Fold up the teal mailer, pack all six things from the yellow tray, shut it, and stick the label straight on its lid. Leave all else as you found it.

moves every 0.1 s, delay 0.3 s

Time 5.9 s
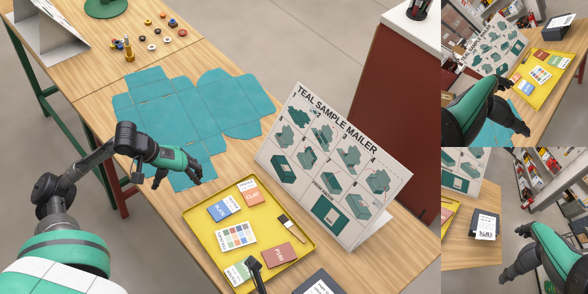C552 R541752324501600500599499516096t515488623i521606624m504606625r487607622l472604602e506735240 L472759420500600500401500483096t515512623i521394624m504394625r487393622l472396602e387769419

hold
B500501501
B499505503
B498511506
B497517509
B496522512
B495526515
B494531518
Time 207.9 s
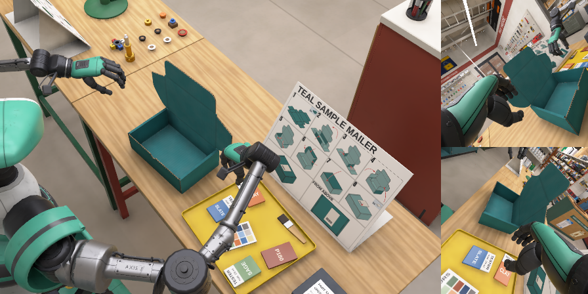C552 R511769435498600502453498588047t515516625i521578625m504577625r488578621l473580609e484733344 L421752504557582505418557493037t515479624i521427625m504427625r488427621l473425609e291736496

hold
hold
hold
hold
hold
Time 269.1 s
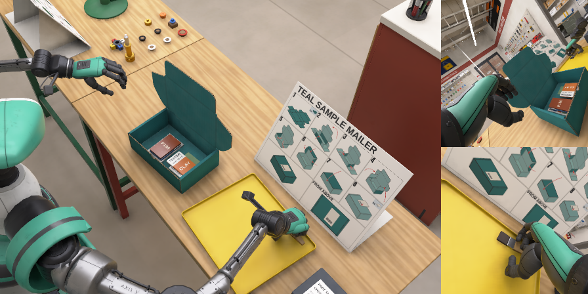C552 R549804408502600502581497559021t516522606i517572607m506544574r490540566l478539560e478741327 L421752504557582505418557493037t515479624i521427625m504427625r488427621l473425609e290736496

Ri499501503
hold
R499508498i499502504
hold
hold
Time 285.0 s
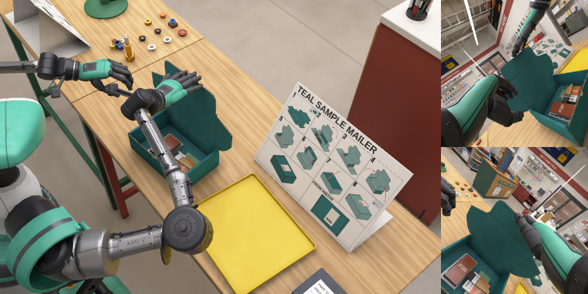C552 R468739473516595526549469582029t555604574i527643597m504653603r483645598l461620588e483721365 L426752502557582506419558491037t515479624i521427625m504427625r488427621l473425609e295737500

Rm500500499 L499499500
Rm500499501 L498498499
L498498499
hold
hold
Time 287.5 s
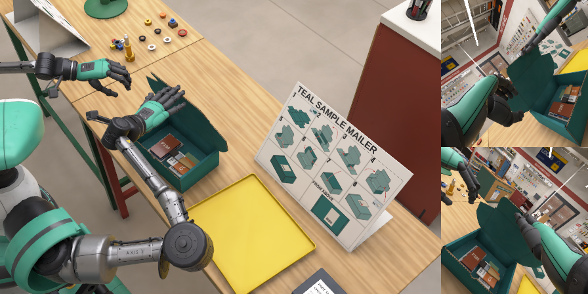C552 R456752462521591535546460579033t555604574i528645595m504659595r482650591l461620588e484726356 L424751501557582507419558491037t515479624i521427625m504427625r488427621l473425609e295737499

R509531506510495497500i499501499m500492508
R510529508511495496500i500503496r500495506
R512527511511496496500i500504496m500494505
R513525512511496496500r500498502
R514521512510495496500m500497503r500498503e498515495
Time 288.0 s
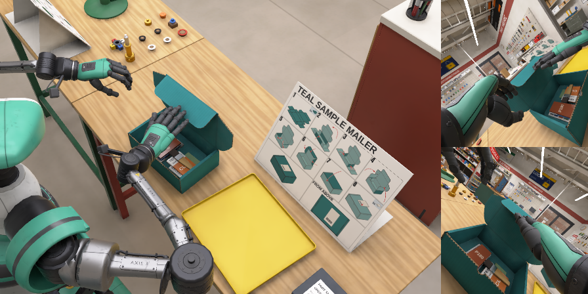C552 R461770466525581553534441573026t555604574i526641599m505650606r483641601l461621588e485741349 L425751502557582506419558491037t515479624i521427625m504427625r488427621l473425609e295737499

R512517511508495497500m499499501r500498502
R507510507504497499500m499500501
R502504501m499500500r501499501
R498496492496497502500m500504496r501501498
R495490483492495503500m500506494r500502497
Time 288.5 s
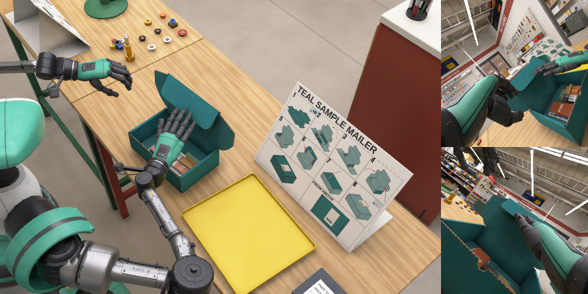C552 R467778472526569568524427564026t555604574i527644597m504647608r482641602l461621588e484749347 L425751502557582506419558491037t515479624i521427625m504427625r488427621l473425609e295737499

R494485479491494503500r500501497
R495483478491494503500r499502497
R503478478490493503500r498502496
R512472479490492503500r498502495l500499500
R518471477490492503500
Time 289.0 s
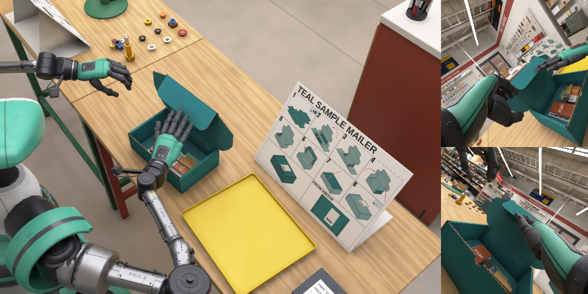C552 R464773463519577561521436574029t555604574i527644597m504653602r484641602l460621588e482741337 L425751502557582506419558491037t515479624i521427625m504427625r488427621l473425609e295737499

R521475473491493503500r498501495l500502497
R524479469492494503500r499502498l499504495
R526484465492495502500r500500502l499505494
R529489462492495501500r501499503l499503496
R531493461492495501500r501500501
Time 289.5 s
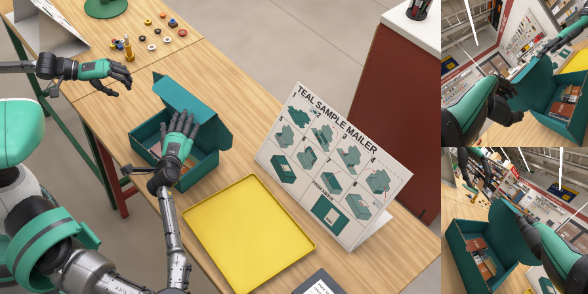C552 R473760449508587549513450586029t555604574i527644597m504654602r482644596l461620589e474733320 L425751502557582506419558491037t515479624i521427625m504427625r488427621l473425609e295737499

R534496465492494501500l500499501
R540502473491493501500
R545508482491491501500l499503496
R547513490492490500500
R548516494492491499500l499504495
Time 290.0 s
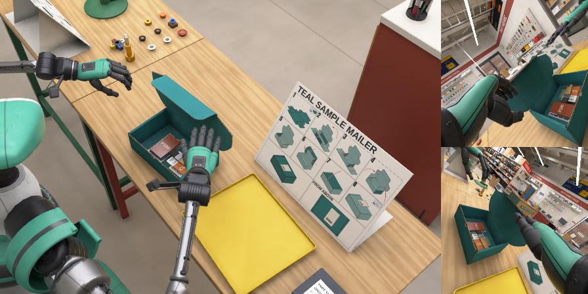C552 R490757430502593537504463593029t555604574i527644597m504654602r483645598l461619590e467736310 L425751502557582506419558491037t515479624i521427625m504427625r488427621l473425609e295737499

R549517496492491499500e519488526
R548517496493491499500
R548516496493491498500l500499501
R542515497493492499500l500502497
R524508499496495499500
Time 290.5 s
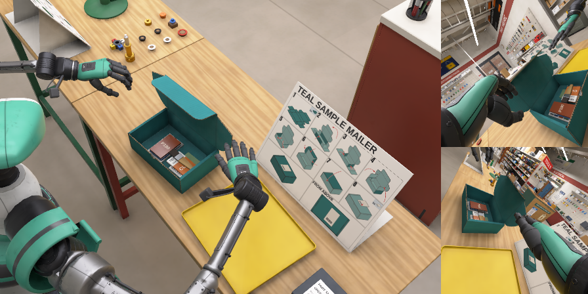C552 R515765425497597524487476596029t555604574i527644597m504654602r483645598l460621588e476731323 L425751502557582507419558491037t515479624i521427625m504427625r488427621l473425609e295737499

R508502499
hold
hold
hold
hold
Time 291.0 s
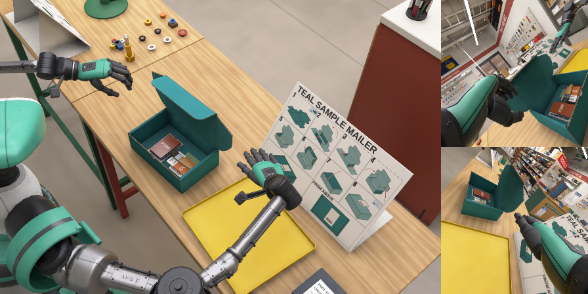C552 R527769424496598517479482596029t555604574i527644597m504654602r483645598l461621588e480730333 L425751502557582506419558491037t515479624i521427625m504427625r488427621l473425609e295737499

hold
R501500500
hold
hold
L508498497500499493500t500499500i500501500m500501500r500501500l500501500
L517496493500498485500t500496500i500502500
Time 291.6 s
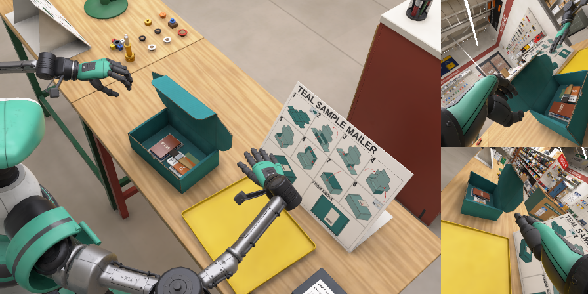C552 R527770424496598517479483596029t555604574i527644597m504654602r483645598l461621588e480730333 L425751502557582506419558491037t515479624i521427625m504427625r488427621l473425609e295737499

L519496490499499483500t501492498i500504499m500502499
L516496490499500484500t500499500i500501500m500501500
L516496490500499485500t500502500i500499500
L517496490500499484500e515526507
L519495491499499482500e519538505
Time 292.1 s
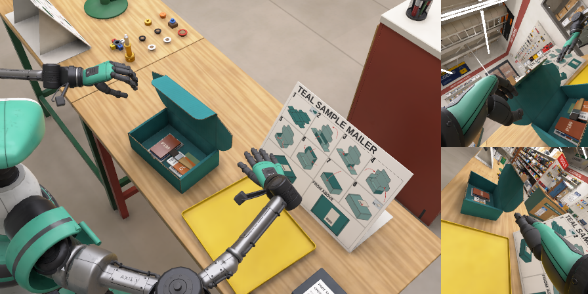C552 R527770424496598517479483596029t555604574i527644597m504654602r483645598l461621588e480730333 L433749498573567507433574490029t516473623i521430625m504429625r488428621l473426609e298740501

L520495492499498481500
L520493491500498481500
L520495491500498481500
L520495491499498481500e532562482
L520496492499498481500e536564472
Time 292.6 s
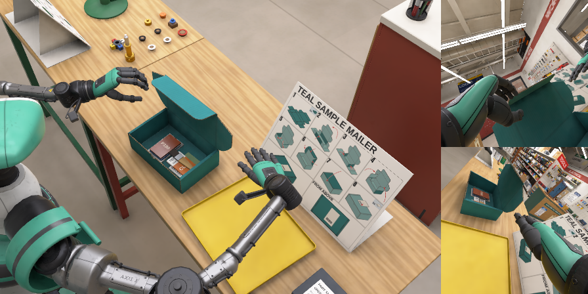C552 R527770424496598517479483596029t555604574i527644597m504654602r483645598l461621588e480730333 L444746493590542508459590489034t515477624i521428625m504429625r488428621l473426609e308760503

R499501504 L521498493500498484500r500503500l500503500e537557468
R499504515500498500500 L523501495500498491500t500495500i500502500m500501500e533535478
R498507525500497500500 L524502497t500499500i500501500r500501500l500501500
R497508530500497500500 L523502498t500497500i500502500r500501500l500501500
R498507525500497500500 L521502499t501490498i500506499m500504499r500505500l500505500
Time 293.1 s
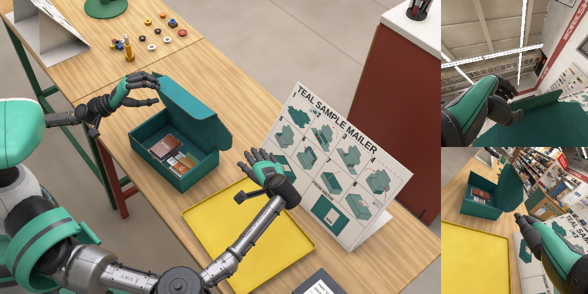C552 R527770427496598517478483596029t555604574i527644597m504654602r483645598l461621588e481730335 L456744488598515510486598487033t515477624i521429625m504429625r488430621l473428609e326788491

R499503514 L518502500t500497500i500503500m500504500r500504500l500504500
L515502500t500497500i500507500m500509500r500505500l500505500
L514501500t499500501i500503501m500504501r500505500l500505500
L511501501t499498500i500504500m500505500
L506501501t500497500i500505500m500504500r500504500l500504500
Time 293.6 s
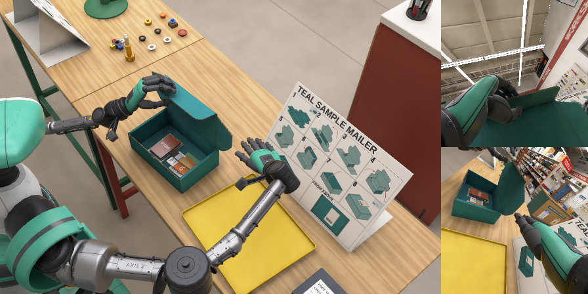C552 R526773437495598517474483595029t555604574i527644597m504654602r483645598l461621588e484731344 L467746488598515510486598487022t516470624i521434625m504434625r488434621l473432609e337791489

Lt500497500i500504500
Lt501494498i500504499m500502499
Lt500501500i500501500m500501500l500501500
Lt500497501i500505500m500505500r500505500l500505500
Lt499500501i500503500m500504500
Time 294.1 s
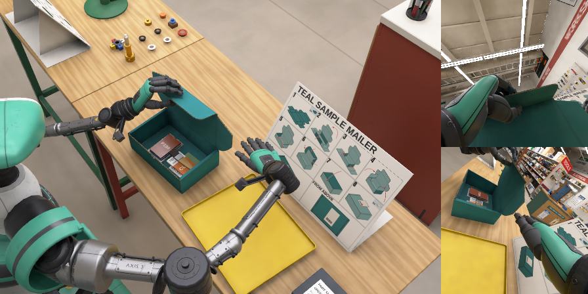C552 R526773437495598517474482595029t555604574i527644597m504654602r483645598l461621588e484731344 L470746488598515510486598487011t515467624i521441625m504441625r488440621l473438609e340792488

Lt500497501i500505500m500505500r500505500l500505500
Lt500495500i500501500m500505500r500505500l500505500
Lm500501500r500505500l500504500
Lt500494500i500499500m500499500
Lt500495499i500502499m500502499r500501499l500503500
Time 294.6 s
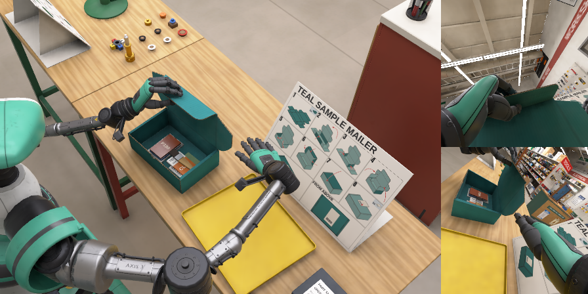C552 R526773437495598517474482595029t555604574i527644597m504654602r483645598l461621588e484731344 L470746488598515510486598487004t515464625i521444626m504445626r488445622l473444609e340792488

Lt501486495i500508497m500506498r500503499l500503500
Lt503476488i499514494m501509496r501505498l500502499
Lt504471484i499516493m501510495r501505498l501503499
Lt504471485i499514494r501505498
Lt503472486i499515494l501502499
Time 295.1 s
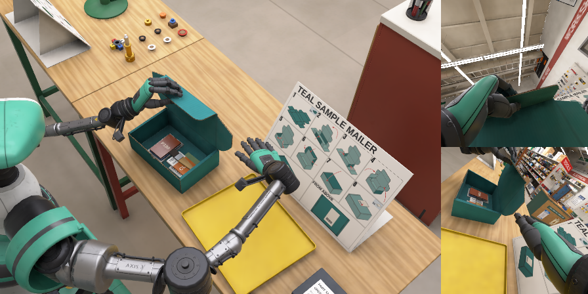C552 R526773437495598517474482595029t555604574i527644597m504654602r483645598l461621588e484731344 L470746488598515510486598487000t515460624i521446625m504447625r487447622l472447610e340792488

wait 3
L500502500
L500504500
L500505501
L500505501
hold
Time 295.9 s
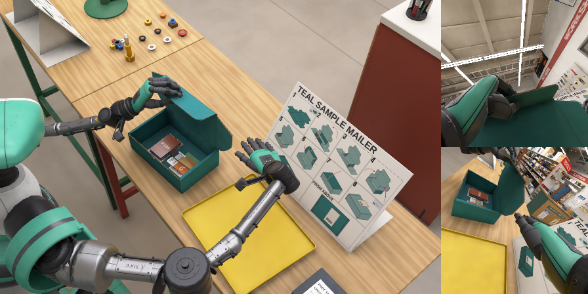C552 R526773437495598517474482595029t555604574i527644597m504654602r483645598l461621588e484731344 L470746488598515510487598488000t515459624i520447625m504447625r488447622l473447609e340792487

hold
hold
hold
hold
hold
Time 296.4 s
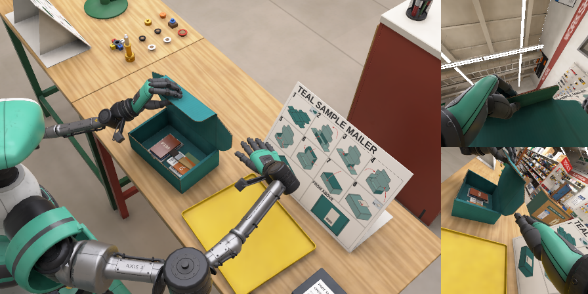C552 R526773437495598517474482595029t555604574i527644597m504654602r483645598l461621588e484731344 L470747488598515510487598488000t515459624i520447625m504447625r487447622l473447609e340793487

R500499501
Lt503472487r501506497
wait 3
R485501512e500495500
R471502521
R470502509
R476500490500501500500
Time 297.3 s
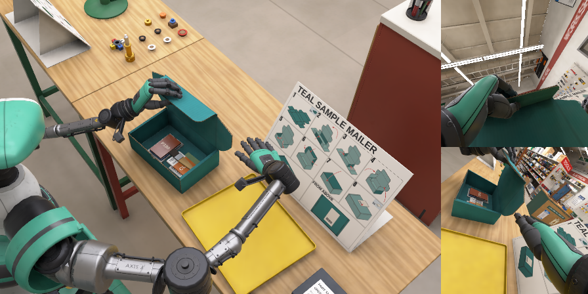C552 R526773437495598517475482595029t555604574i527644597m504654602r483645598l461621588e483730344 L470747488598515510487598488000t515459624i520447625m504447625r488447622l473447609e340793487

R478500484i501501499
R478500488
R479500495i502500500
R478500498i502498501
R472499496i503498502
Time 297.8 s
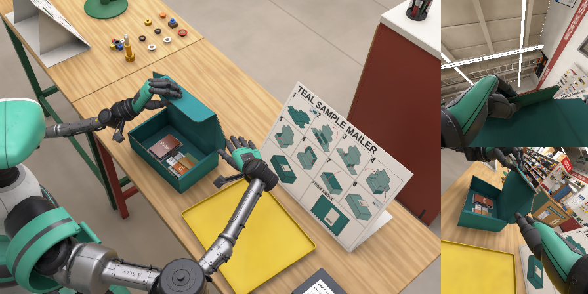C552 R511773437496598517476482595030t555604574i525644596m504654602r483645598l461621588e481730334 L470747488598515510487598488000t515460624i520448625m504447625r488447622l472447609e340793487

R466498493i505499500e493498482 L501502501
R467498498499504500500
R471499506499511500500i506501498
R473501512500515500500i504500500
R473501515500517500500i504499501
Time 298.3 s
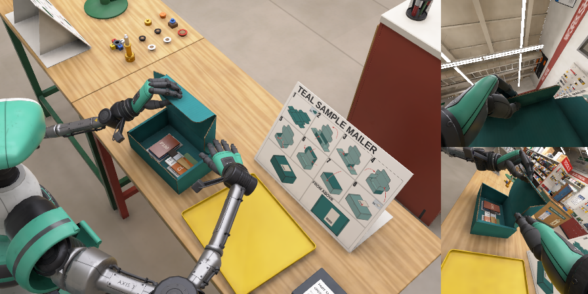C552 R497773435496598517477482596029t555604574i525642598m504654602r483645598l461621588e477730326 L470747488598515510487598488000t515460624i520448625m504447625r488447622l472447609e340793487

R474500518500518500500i500501500
R477500520499518500500i498501499
R481500522499518499500i497501499m503501499
R484501524500517499500i498500500
R489500523500516500500
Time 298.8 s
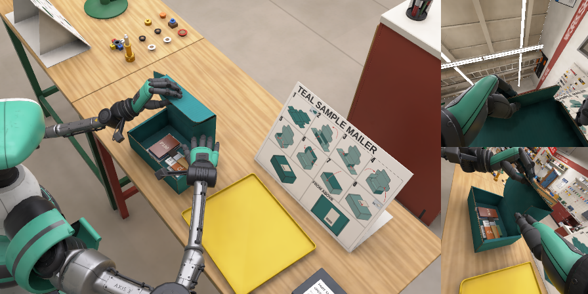C552 R483773442501598517507483598029t555604574i529643597m502653603r483645598l461621588e478728327 L470747488598515510487598488000t515460624i520448625m504447625r488447622l472447609e340793487

R493500520500514500500m502502498e506486527
R497500512500508499500
R498500502l500499501
R495499486500495500500m501502497l499502497
R492499471500490500500m501502497
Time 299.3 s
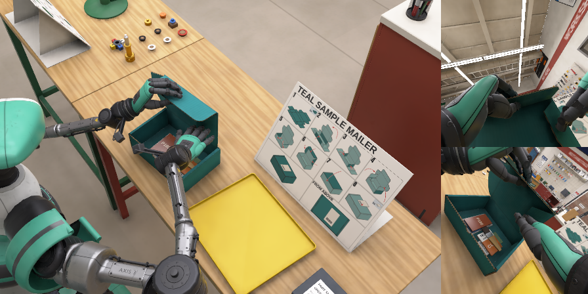C552 R477773453506598516535483592029t555604574i527644597m505653603r483645598l461621588e481721339 L470747488598515510487598488000t515460624i520448625m504447625r488447622l473447609e340793487

R495499458500488500500m501502497
R500500452500489501500m500501498
R509500461500493501500m499500500
R517500473m499499502
R522500480m499499502
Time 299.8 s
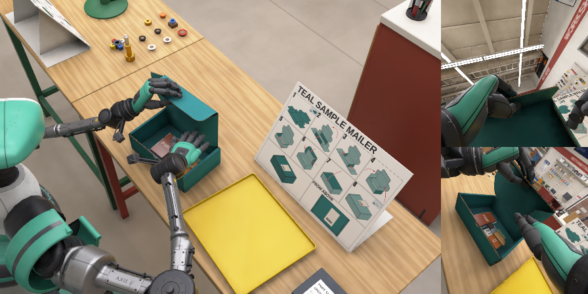C552 R474773440505598517523482596030t555604574i527644597m506655600r483645598l460621588e474730321 L470747488598515510487598488000t515460624i520448625m504447625r488447622l473447609e340793487

R521500482
R513500489
Lt504472487i500513494
Rl500502497
hold
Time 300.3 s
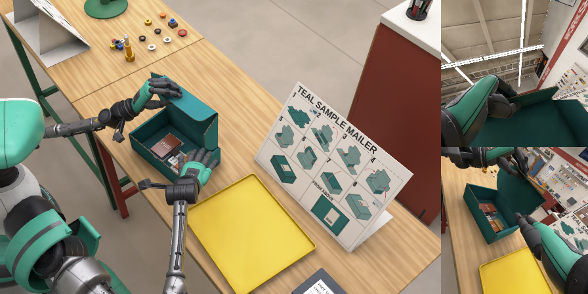C552 R483773426503598518519482596029t555604574i527644597m505654602r483645598l460621588e468736310 L470747488598515510487598488000t515460624i520448625m504447625r488447622l473447609e340793487

hold
R502501516500498500500
R502502532500496500500
R495502536
R488500532e515482529
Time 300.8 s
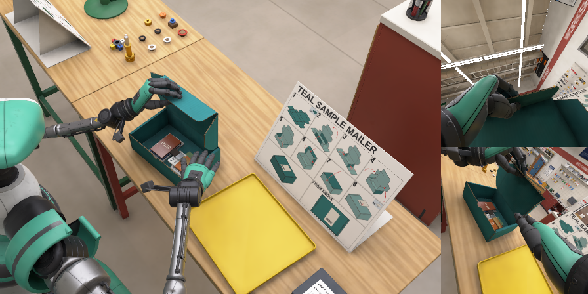C552 R483773426503598517519482597029t555604574i527644597m504654602r483645598l461620588e469735313 L470747488598515510487598488000t515460624i523448625m504447625r488447622l473447609e340793487

R484499530500503500500e513480530 Le500499502
R485499531500507499500
R488501531500510499500
R493500530501511500500m501501499
R497499526501511500500
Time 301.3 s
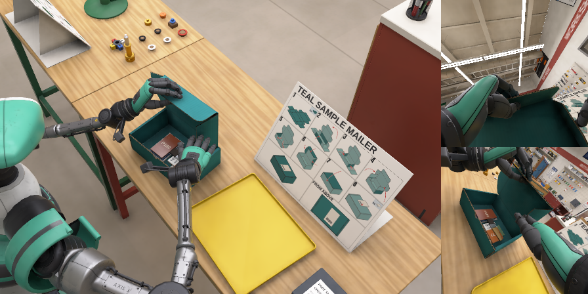C552 R479773444503599517519483597029t555604574i527644597m504653603r483645598l461620588e478725330 L470747488598515511487598488000t515460624i523448625m504447625r488447622l473447609e340792488

R500499521500509500500m501501498
R501499513500505500500
R500500503m501502497
R495501486500495500500
R489501471500491500500m501503497 Lt505472486r500504498l500501500
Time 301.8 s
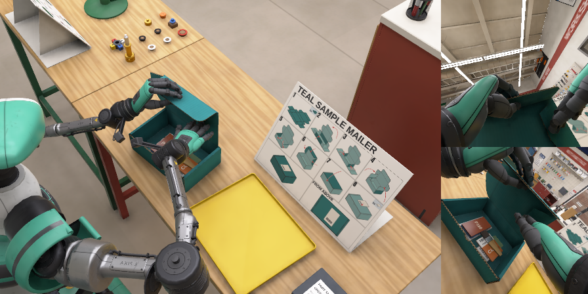C552 R476773457506598516536483592029t555604574i527644597m504652604r483645598l461620588e482720344 L470747488598515511487598488000t515460624i523448625m504447625r488447622l474448609e340792488

R491500466500491500500
R496500467500492500500
R498500469499493500500m500500499
R498500472499494500500m499500500
R499500483m499499501
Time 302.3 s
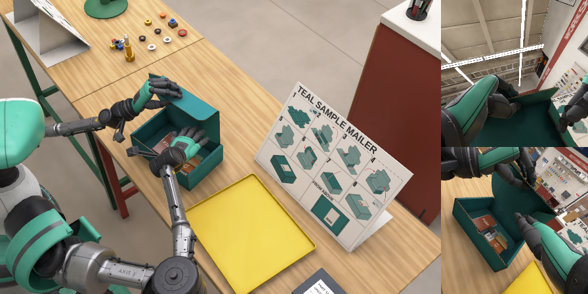C552 R473773447505598517527482595030t555604574i527644597m505654601r483645598l461620588e478725330 L470747488598515511487598488000t516460624i523448625m504447625r487447621l474447609e340792488

R500500494
hold
hold
hold
hold
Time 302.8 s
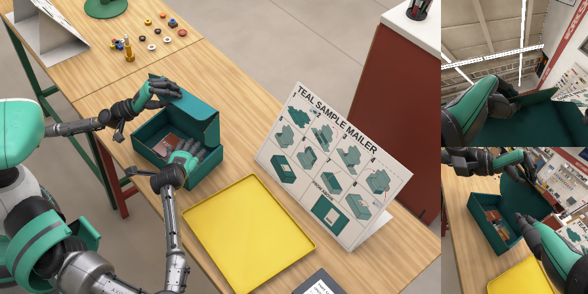C552 R472773437504598517521482596029t555604574i527644597m505654601r483645598l461620588e475730321 L470747488598515511487598488000t516460624i523448625m504447625r487447621l474447609e340792488

Rt504498501i499498502m500499501 Li497514493m501509495l499502499
Rt519481511i498490510m500493507r500498502l500499500
Rt522453530i496478520m500479517r501490510l501499501
Rt501424544i495468524m499469520r503482516l505495506
Rt458409541i496476516m499469515r504472519l508493507
Rt445427523i498485508m500472508l508491508
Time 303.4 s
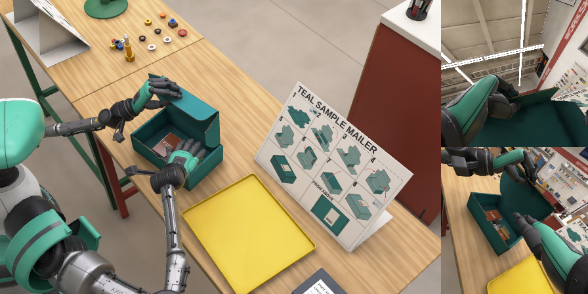C552 R472773437504598517521483596033t566595580i526638603m505650605r483644599l461619590e475730321 L470747488598515511487598488000t516460624i525449624m505448625r487447621l474448609e340792488

Rt453456506i499492504r502484508
Rt477479497r501489503l503495504
Rl502496503
Rt495496499 Lt502485494i496508496m500504498r501502499l500501500
Lt500499500i500501500m500501500r500501500l500501500
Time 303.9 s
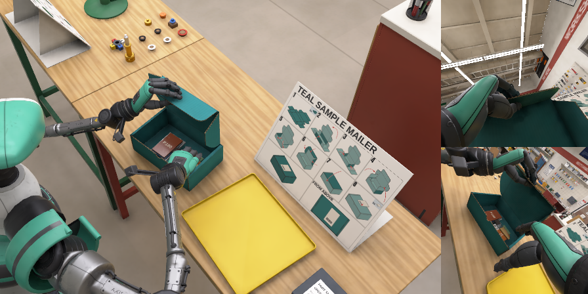C552 R472773437504598517521483596096t522493625i521608624m504608625r487613620l470607600e475730321 L470747488598515511487598488000t516460624i525449624m505448625r487447621l474448609e340792488

Lt500501500i501499500m500499500r500499500l500499500
Lt500501500i501498500m500498500r500498500l499498500
Lt500501500i501498500m500498500r500497500l499497500
Lt501502500i501497500m500497500r500497500l499496500
Lt500507500i500491500m500492500r500492500l499490500
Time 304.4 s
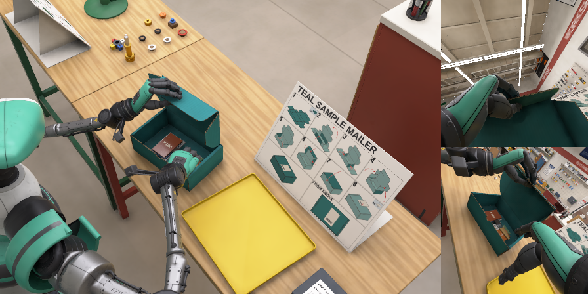C552 R472773437504598517521483596096t515488623i521604625m504607625r487607621l472605602e475730321 L470747488598515510487598488001t516463625i525448625m505446625r487446621l474447609e340792488

Li498491501m499491500r500492500l500492500
Lt499505500l500492500
Li497497501m499497501l499496500
Li497499500
hold
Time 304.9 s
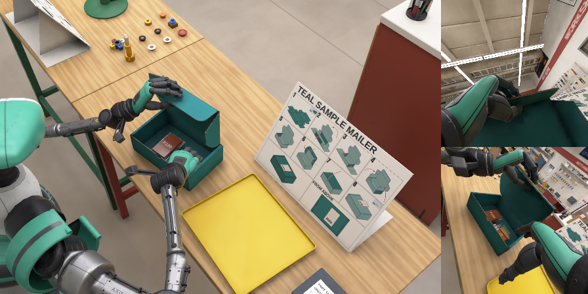C552 R472773437504598517521483596096t515488623i521604625m504607625r487607621l472605602e475730321 L470747488598515510486598487016t516469625i525438625m505437625r487437621l473437609e340792487

Lm500501500
hold
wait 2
L488498499t500505500i500495500m500495500r500495500l500495500
L467493497t500506500i500494500m500494500r500494500l500494500
L454491499500501504500
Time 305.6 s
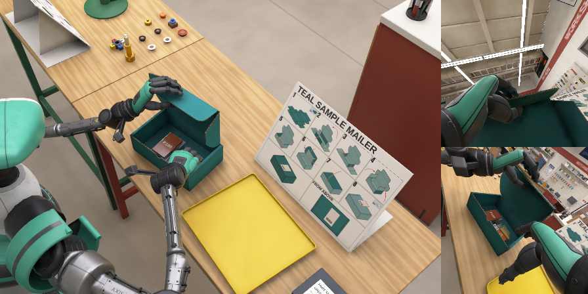C552 R472773437504598517521483596096t515488623i521604625m504607625r487607621l472605602e475730321 L470747488598515510486598487019t515470625i521436625m504436626r487436621l472434609e340792487

L454492504501502510500e444453532
R504494500503498500500t500507501i500495500m500494500r500493500l500496502 L461495508501503515500i500499500
R512485501509496499500t500513501i500489500m500488500r500488500l500492504 L469498511501504518500
R517477501514495499500t500514501i500490500m500487500r500487500l500492504 L475500513502504519500
R519475501515495499500t500511500m500487500r500487500 L476500513502504520500
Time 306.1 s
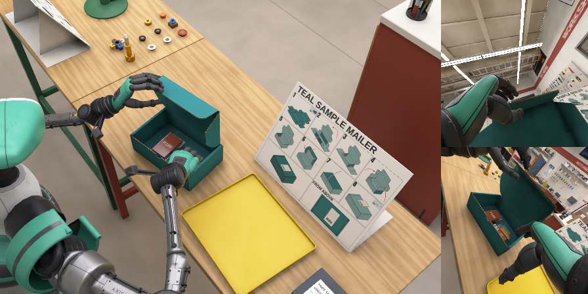C552 R472773437504598517520482596096t515488623i521604625m504607625r487607621l472605602e474730320 L451745489597524509477597488030t515476625i521431625m504431626r487430621l472428609e316775499

R517477501513496499500t500508500i500493499m500487500r500487500l500495503 L477499512501503518500
R513483501510497499500t500509500i500489500m500488500r500487500l500491503 L481500511500502514500
R510486502509497499500t500512500i500488500m500488500r500487500l501488503 L485501509500502511500
R510487502508497499500t500511500i500488500m500488500r500489500l500490501 L487501508501502510500
R509488501507497499500t500511500i500490500m500495500r500495500l500493499 L488500507501501510500
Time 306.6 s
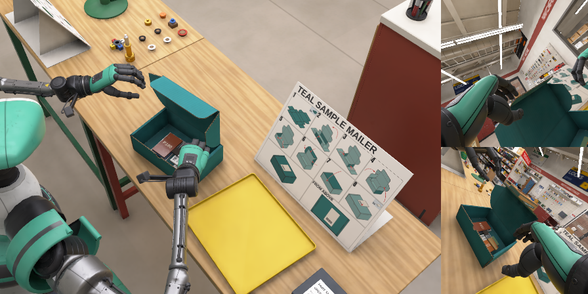C552 R481761439504592539512460591067t515506624i521589625m504587625r487586621l472595607e470734314 L437745496584554504446584492031t515476625i521430625m504431626r487430621l472428609e300745502

R508489501507498499500t500502500i500495500m500495500r500497500 L488500507500501509500
R507490501507498500500t500502500i500497500l500494499 L489500506500502508500
R507490501506498500500m499500500 L490500506501502508500
R508490501506498499500t500508499i500495499m500499500 L489500507501502509500
R505493500t500501500i501500500m500501500 L484502511501502513500
